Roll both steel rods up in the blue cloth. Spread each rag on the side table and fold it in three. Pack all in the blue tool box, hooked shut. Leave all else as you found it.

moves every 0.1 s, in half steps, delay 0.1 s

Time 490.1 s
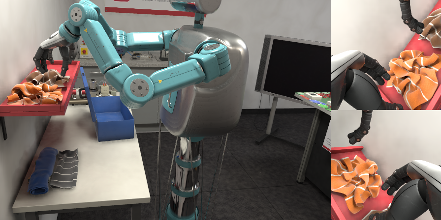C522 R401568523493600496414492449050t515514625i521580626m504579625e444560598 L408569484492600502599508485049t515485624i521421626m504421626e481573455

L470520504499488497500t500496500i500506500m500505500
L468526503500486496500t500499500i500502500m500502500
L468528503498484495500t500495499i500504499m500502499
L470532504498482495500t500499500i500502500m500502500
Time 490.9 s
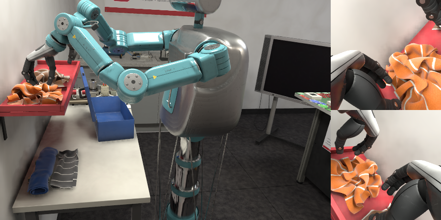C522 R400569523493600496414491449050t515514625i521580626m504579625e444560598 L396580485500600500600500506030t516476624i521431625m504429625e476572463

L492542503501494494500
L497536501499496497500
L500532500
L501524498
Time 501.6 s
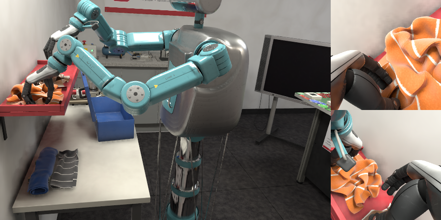C522 R401568523493600496414491449050t515514625i521580626m504579625e444560598 L395597481497600499593503537029t515475625i521431626m504432625e480582465

L498508499t500494500i500506500m500505500
Lt500494500i500506500m500505500
Lt501494500i500506500m500505500
Lt501494500i500506500m500505500
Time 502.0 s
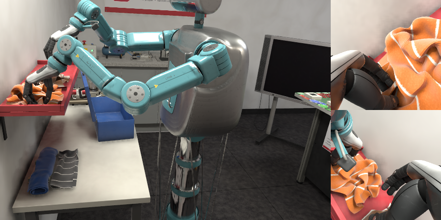C522 R401568523493600496414491449050t515514625i521580626m504579625e444560598 L395597481497600499593503537016t514470625i521439626m504438625e479582465

Lt501493500i500507500m500505500
Lt501493499i500507499m500506499
L500510500t500492499i500508499m500506500
Lt500493499i500507499m500506500
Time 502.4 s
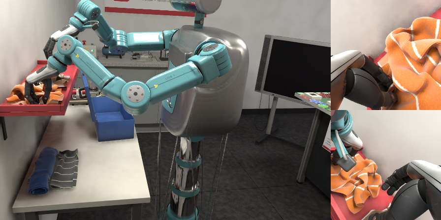C522 R401568523493600496414491449050t515514625i521580626m504579625e444560598 L395597481497600499593503537004t515464625i521446626m504444625e479582465

Li500506499m500505500
Lt501499499i499503499m500506499
Lt501496499i499503499m500505499
Lt501489497i499507497m500503498
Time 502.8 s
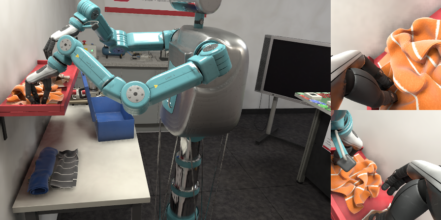C522 R401568523493600496414491449050t515514625i521580626m504579625e444560598 L395597481496600499593504537001t514465625i521449626m504448626e480582465

Lt502480494i499512496m501505497
Lt503471489i498517492m501508495
L501510498t504468486i497519491m501510494
Lt504469487
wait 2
R497502497500504500500t501504500i500499500m500499500 L499506497500504500500
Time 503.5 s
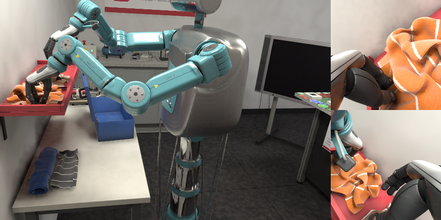C522 R401568523493600496414491449050t515514625i521580626m504579625e444560598 L395597481496600499593504537000t515463625i522449626m504447626e480582465

R495504496501506498500t501509499i500496499m500498499 L499504497501508498500
R494508493501510498500t500503500i500497500m500498500 L499498497501514498500
R493512490501514498500t500504500i500498500 L501494498499518497500
R491514490501516498500t500498500i500499500m500498500 L501488498498522499500
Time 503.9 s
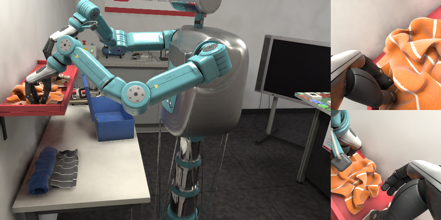C522 R400569523493600496412492453042t515520624i521577625m504578625e444560596 L395596481497600499595503531000t515463625i522448626m504447626e480582464

R491516490501516498500t500498500 L501484498500524500500
R492516488501518498500 L502484496501526498500
R492518488502518496500 L502488496501526498500
R491518485502518496500 L502488496500524500500
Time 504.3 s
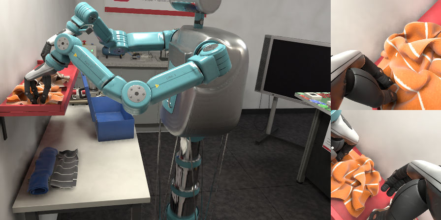C522 R398572521494600497408494462042t515519625i521576625m504576625e445560592 L395594481498600499598502517000t515463625i522448626m504447626e480580462

R492522488501518498500 L502490495502524501500
R493522486501518498500 L502490495502526501500
R493524486502516496500e506490481 L502490495499526502500
R492524488501516498500e504486486 L503490493499524502500
